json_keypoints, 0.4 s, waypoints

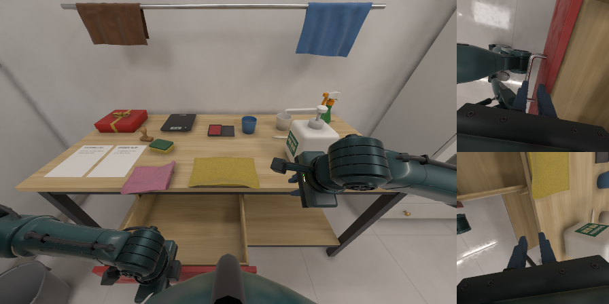R 379 -177 864, 50 1 -87, 87 0 50, 23. L 223 156 670, 1 1 -100, 100 -2 1, 18. Base. Head 0 38. Camera 116 0 1187, 79 0 -62, 0 -100 0
{"right": {"points": [318.4, -178.2, 967.4, 360.1, -177.0, 852.8, 397.1, -177.1, 874.3]}, "left": {"points": [221.6, 155.0, 789.9, 241.6, 156.1, 670.0, 203.6, 156.8, 669.7]}, "base": [0.0, 0.0, 0.000], "head": [-0.001, 0.663]}

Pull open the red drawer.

{"right": {"points": [318.4, -178.1, 967.4, 360.1, -177.0, 852.9, 397.1, -177.0, 874.3]}, "left": {"points": [277.2, 184.7, 807.2, 308.4, 185.8, 689.7, 269.9, 186.6, 685.9]}}
